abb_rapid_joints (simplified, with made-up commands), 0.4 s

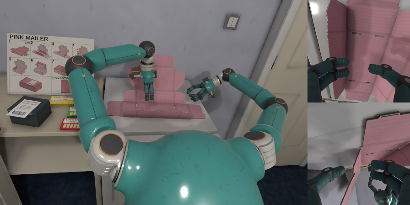R joints 99 74 -59 74 -38 73 25, 608 -184 50, -1 83 -56, -99 8 12, 47, tips 0 -35 132, 12 30 130, -12 29 131. L joints 138 55 -84 89 -64 89 64, 525 56 91, -5 -11 -99, 100 -1 -5, 35, tips 0 27 130, 12 -25 131, -12 -25 130. Torso joints 321. Base. Camera -311 214 627, 81 -18 -55, -15 -98 11
T_ROB_R: MoveAbsJ [98.9,74.2,-59.2,74.4,-38.2,72.9,24.6], v10, fine, tool0;
T_ROB_R: g_MoveTo 47.1;
T_ROB_R: Set_thumb [0.0,-34.8,132.3];
T_ROB_R: Set_index [11.5,29.9,130.3];
T_ROB_R: Set_middle [-11.5,29.0,130.5];
T_ROB_L: MoveAbsJ [138.1,54.9,-84.2,88.9,-63.8,88.7,63.7], v10, fine, tool0;
T_ROB_L: g_MoveTo 34.7;
T_ROB_L: Set_thumb [0.0,26.9,129.5];
T_ROB_L: Set_index [11.5,-24.9,130.8];
T_ROB_L: Set_middle [-11.5,-24.8,130.4];
Set_torso [321.0];
Set_base [0.0,0.0,0.0];

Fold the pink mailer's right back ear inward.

T_ROB_R: MoveAbsJ [106.9,63.9,-65.6,57.1,-51.8,71.9,28.2], v300, fine, tool0;
T_ROB_R: g_MoveTo 45.8;
T_ROB_R: Set_thumb [0.0,-32.3,129.9];
T_ROB_R: Set_index [11.5,30.9,130.4];
T_ROB_R: Set_middle [-11.5,31.4,130.4];
T_ROB_L: MoveAbsJ [131.8,52.2,-86.7,92.3,-68.9,79.8,66.7], v200, fine, tool0;
T_ROB_L: g_MoveTo 32.7;
T_ROB_L: Set_thumb [0.0,25.4,129.3];
T_ROB_L: Set_index [11.5,-24.2,130.8];
T_ROB_L: Set_middle [-11.5,-24.0,130.4];
